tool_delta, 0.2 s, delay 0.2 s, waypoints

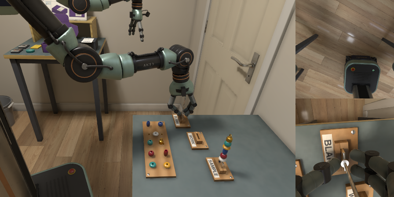R 159 452 642, 17 99 1, 98 -17 6, 12, tips 0 -14 143, 12 15 145, -12 15 145. L -54 295 1185, 0 100 0, 46 0 -89, 126, tips 0 75 145, 12 -74 147, -12 -74 147. Base. Camera 502, 2 52 85, 100 -4 0

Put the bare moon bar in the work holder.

R500497506500500500497t500500500i500500501m500500501 L499500500 B500501500
